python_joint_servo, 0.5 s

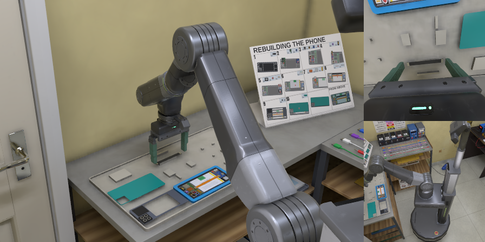R joints -10 59 63 0 57 -10, 685 48 35, 0 0 -100, -34 94 0, 110. Torso joints 503. Base. Camera -556 429 866, 83 -28 -48, -32 -95 1
arm.servo_j([-0.181, 1.037, 1.102, 0.001, 1.002, -0.170])
arm.gripper.move(0.110)
torso.move(0.503)
base.move(0.000, 0.000, 0.000)

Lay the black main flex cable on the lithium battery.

arm.servo_j([-0.184, 1.055, 1.101, 0.000, 0.986, -0.194])
